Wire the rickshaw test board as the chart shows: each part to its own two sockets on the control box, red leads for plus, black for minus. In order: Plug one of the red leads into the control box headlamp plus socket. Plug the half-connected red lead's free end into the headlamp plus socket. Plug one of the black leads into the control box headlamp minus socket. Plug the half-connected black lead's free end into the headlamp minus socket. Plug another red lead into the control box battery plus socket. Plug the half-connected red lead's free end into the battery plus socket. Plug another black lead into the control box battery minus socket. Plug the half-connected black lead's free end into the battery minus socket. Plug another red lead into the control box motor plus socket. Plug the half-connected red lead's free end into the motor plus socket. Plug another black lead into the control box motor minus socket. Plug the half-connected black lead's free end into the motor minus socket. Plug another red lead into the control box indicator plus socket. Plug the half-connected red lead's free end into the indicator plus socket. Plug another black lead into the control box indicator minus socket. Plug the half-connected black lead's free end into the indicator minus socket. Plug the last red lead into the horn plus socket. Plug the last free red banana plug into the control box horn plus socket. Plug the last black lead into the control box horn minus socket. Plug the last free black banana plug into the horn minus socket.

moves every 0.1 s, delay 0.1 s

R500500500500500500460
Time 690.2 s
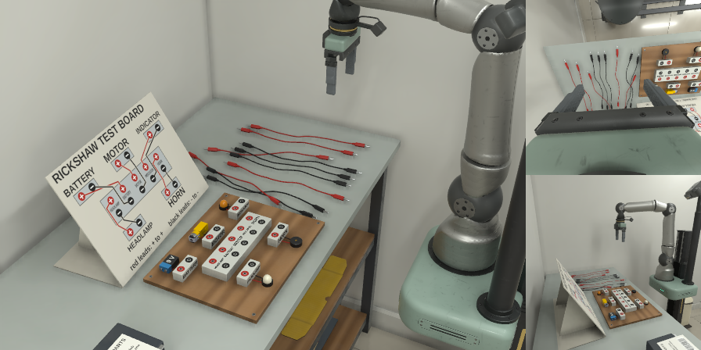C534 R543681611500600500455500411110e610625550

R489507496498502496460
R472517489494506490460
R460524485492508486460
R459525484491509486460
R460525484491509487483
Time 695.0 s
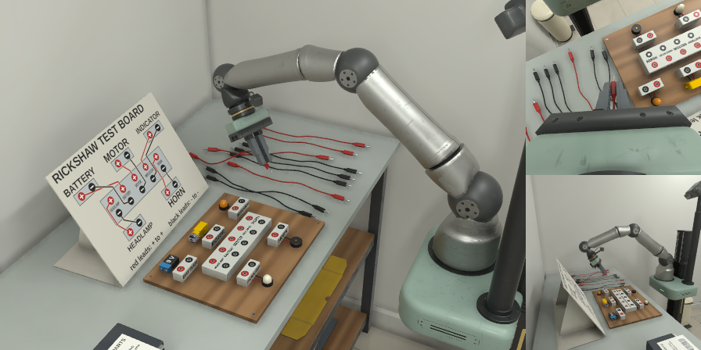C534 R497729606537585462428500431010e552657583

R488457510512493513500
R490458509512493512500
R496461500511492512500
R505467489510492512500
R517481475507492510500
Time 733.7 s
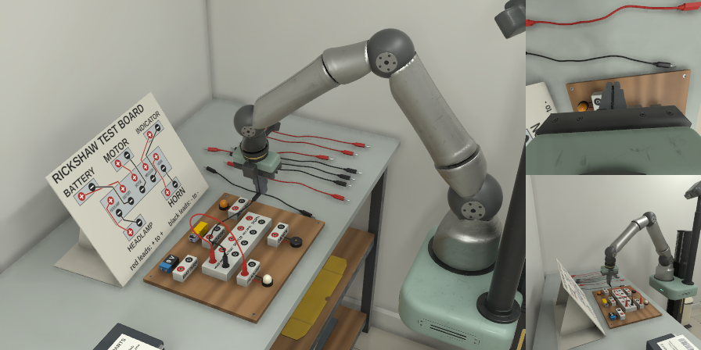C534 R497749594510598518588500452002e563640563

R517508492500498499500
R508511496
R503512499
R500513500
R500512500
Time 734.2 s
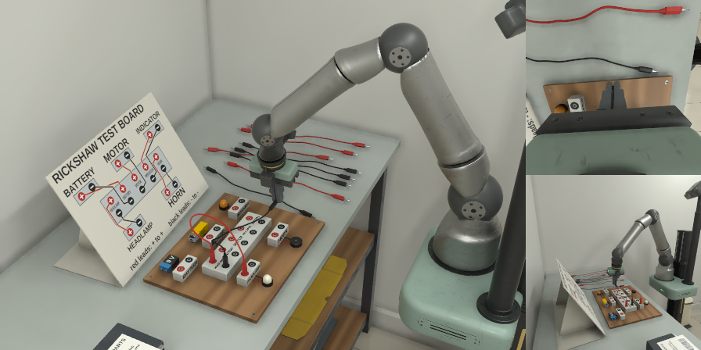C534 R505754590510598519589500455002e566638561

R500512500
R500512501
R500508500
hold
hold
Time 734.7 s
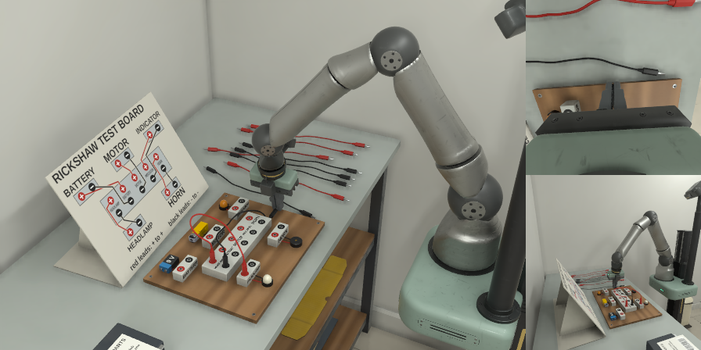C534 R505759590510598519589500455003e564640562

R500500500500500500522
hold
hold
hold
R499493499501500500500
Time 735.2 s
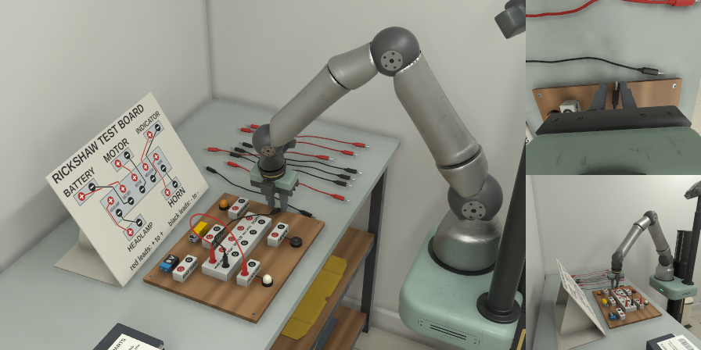C534 R505759590510598519589500455024e564640562

R498480497504500498500
R497475494507500496500
R495482491511500494500e495501479
R494489489514500493500
R493492488515500492500
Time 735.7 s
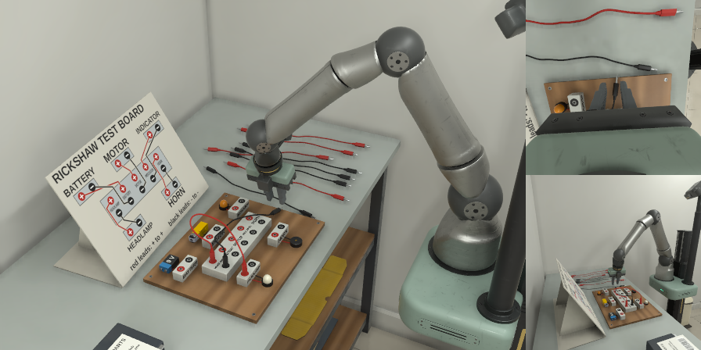C534 R504750587516594531589500455024e563639553

R494493489515500492500
R493494488515500493500
R494494488515500493500
R494494488515500492500
R493494488515500492500
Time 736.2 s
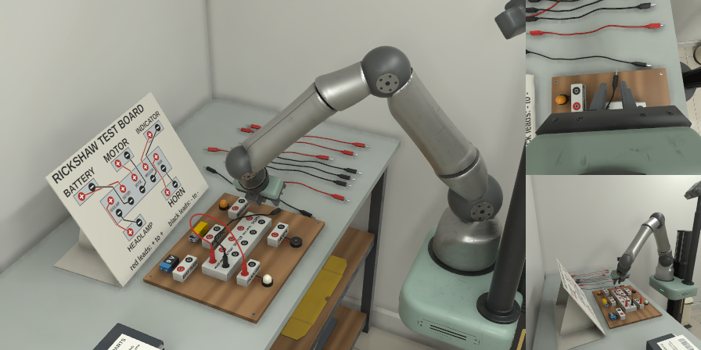C534 R500746580528578556589500455024e554645543

R493494488515500492500
R495496491511500494500
R498498495505500497500
hold
hold
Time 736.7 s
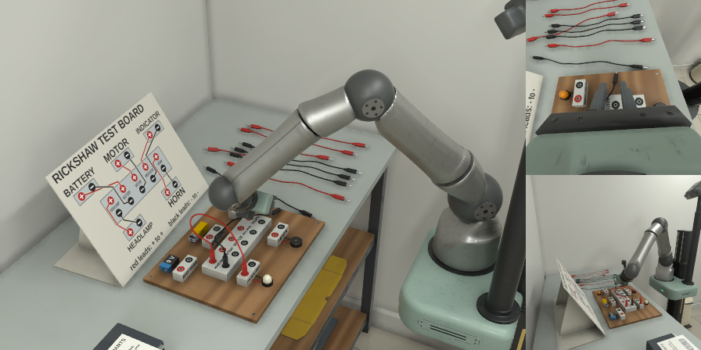C534 R498744575535563569589500455024e548651536

hold
hold
R505506510497506502500
R510513520494511504500
R513517522493513505500
R513518517493512505500
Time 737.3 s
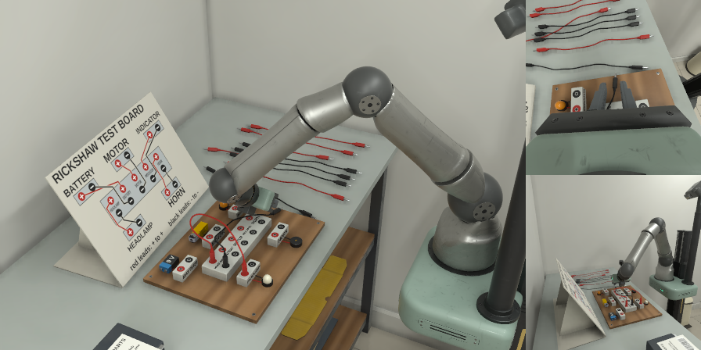C534 R501748582541569560582500443024e548651542

R509519512496507503500
R505518506
R501515501
R500510501
R500505501
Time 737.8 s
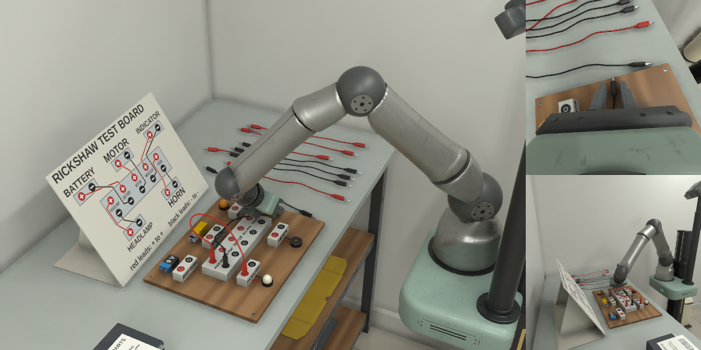C534 R504757585542572555579500438024e545653545

hold
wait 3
R500500500499500500476
hold
hold
hold
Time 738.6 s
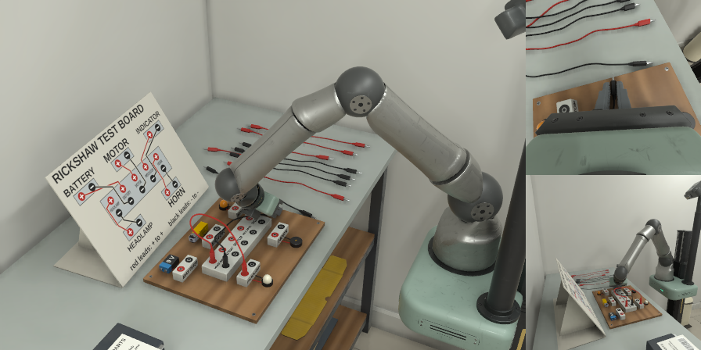C534 R504757585542573554579500438010e545653545

hold
hold
R498482496499501501500
R496464491497501502500
R494456486495500504500
R492456482495500504500
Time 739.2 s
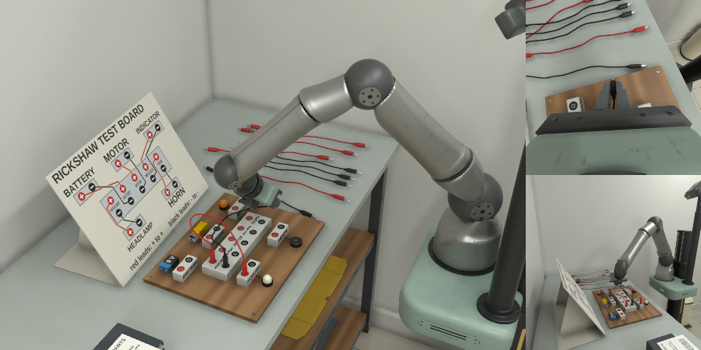C534 R502745582540577550578500438010e552647545

R491454479494501505500
R489455476493501505500
R489456475493500505500
R488458472493500505500
R485465466493501506500
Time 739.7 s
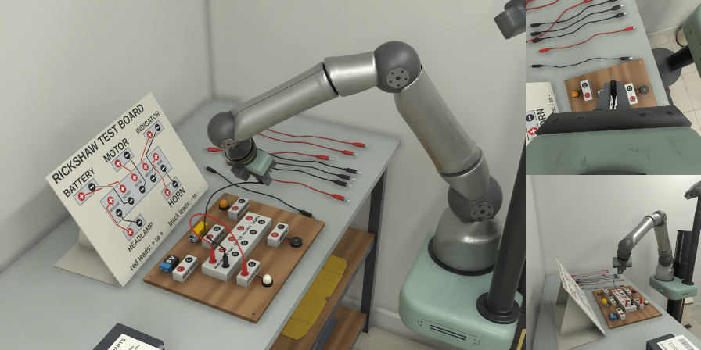C534 R496720568532586540578500437010e563639545

R481473460492501507500
R480481456492500507500
R480485455491500507500
R479487455491501507500
R480488454491501507500
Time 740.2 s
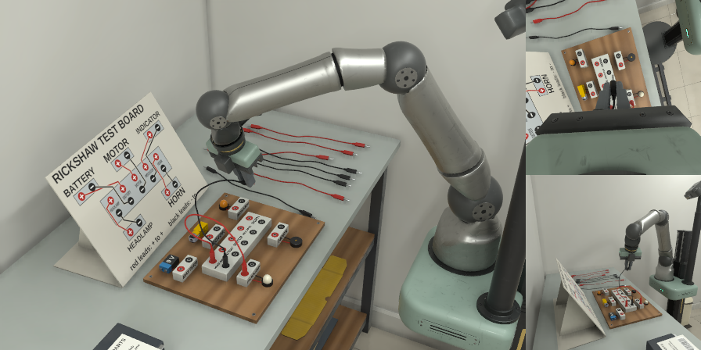C534 R486709544521594525577500436010e562640541

R481490455490500508500
R484493459489501509500
R493503473488501511500
R502514488486501512500
R510520501485501512500
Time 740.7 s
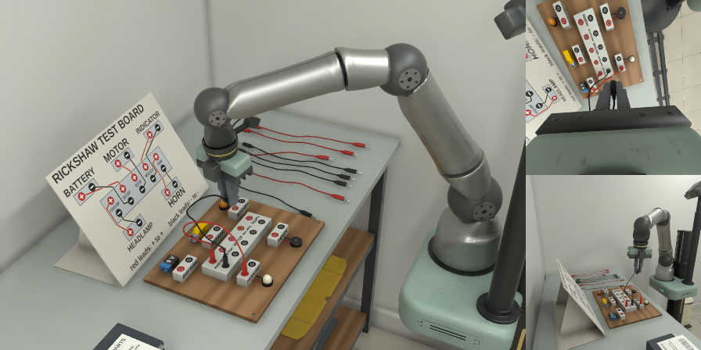C534 R480709527503600504576500435010e566637541

R513524506486501512500
R515525508486501513500
R515526508486500513500
R514527508486500512500
R512528506486501512500
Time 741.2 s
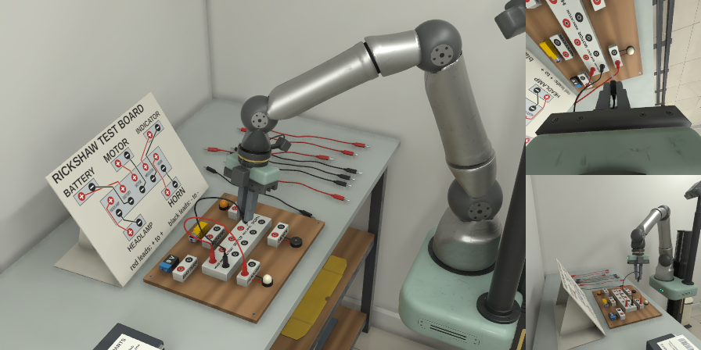C534 R488723530480595477576500435010e582630549

R508531505486501512500
R505533503487501512500
R501532501489501510500
R500528500492500508500e486506513
R499522498495500505500
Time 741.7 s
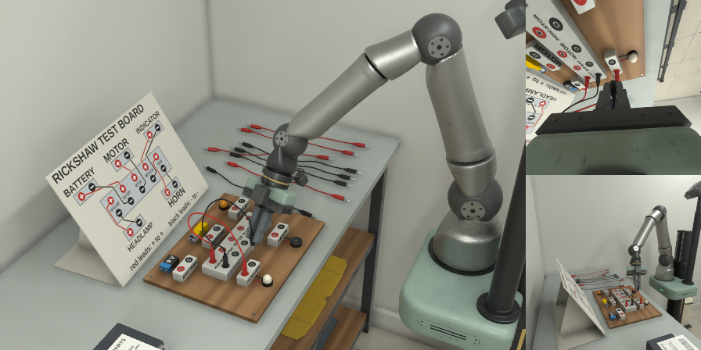C534 R490740532462582458574500433010e580631556

R498516497497500503500
R498508499
hold
hold
hold
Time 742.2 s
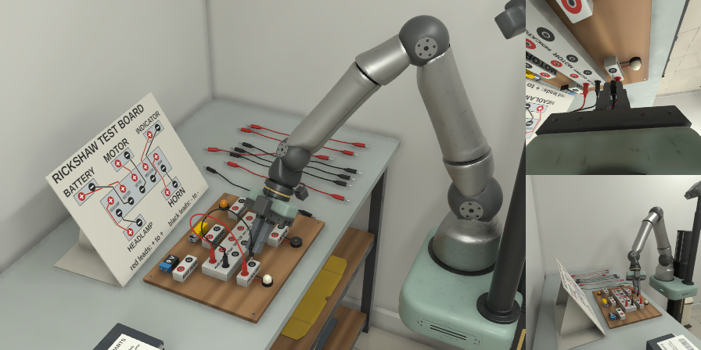C534 R490744531460580456574500433010e577633558

hold
R500504499501500499500
R500507499
R500507499501500499500
R501506500
R500505500
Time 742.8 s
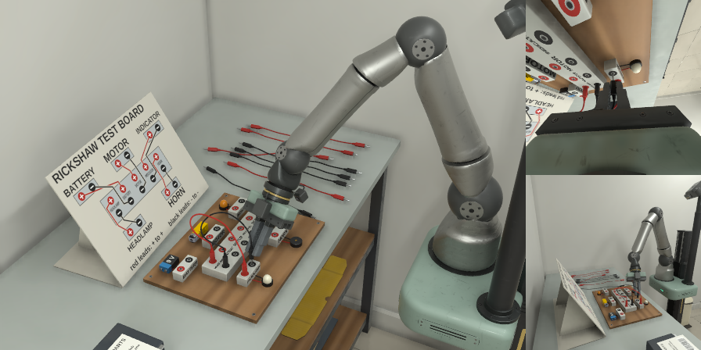C534 R490747531461581457574500433010e575634559

R500505500
hold
hold
hold
R500506500
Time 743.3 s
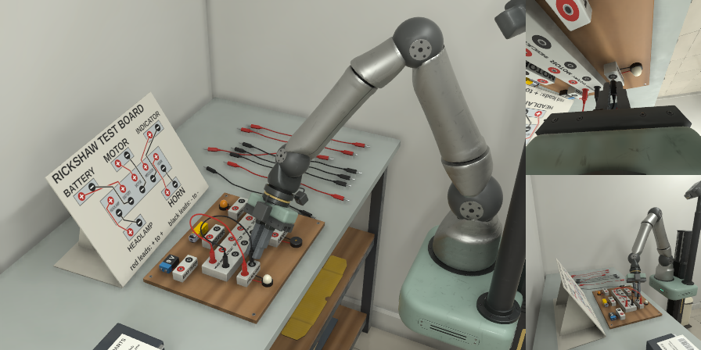C534 R490748531461581457574500433010e574634559

R500510500
R500513500
R500513500
R500511500
hold
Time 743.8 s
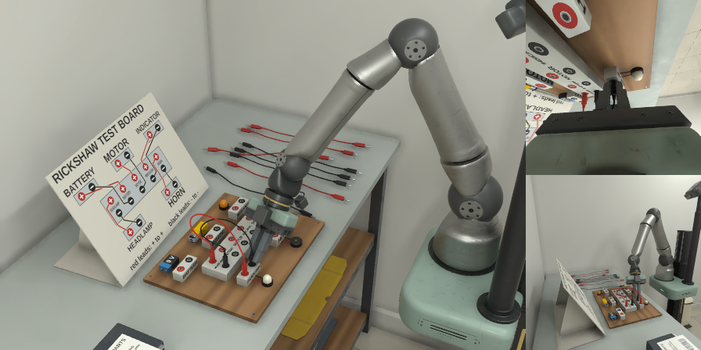C534 R490751531460580456574500433010e572635561

hold
R500504500
R500499500
R501498500
hold
hold
